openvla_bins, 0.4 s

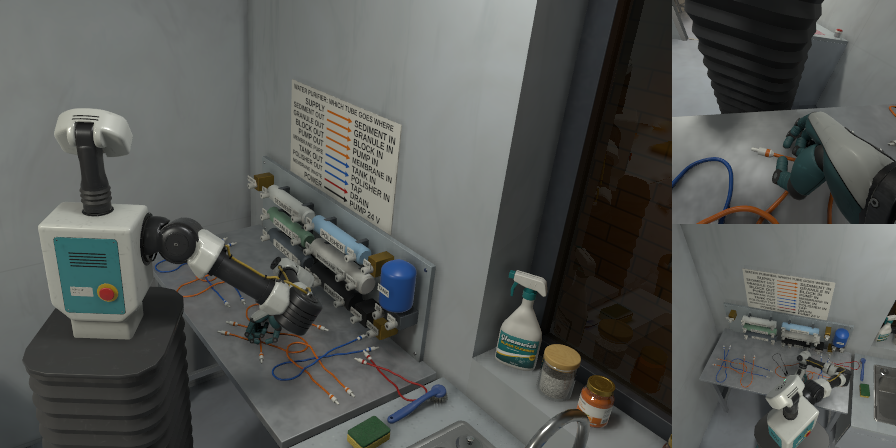R -219 362 1798, -3 100 2, -100 -3 -6, 5, tips 18 32 106, 18 62 108, 6 43 75, -10 40 66, -21 39 60. Base. Camera 1970, 5 -90 -44

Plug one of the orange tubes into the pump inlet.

127 151 130 129 118 124 13 128 128 128 128 128 128 128 128 128 128 128 128 128 128 128 128 128 128
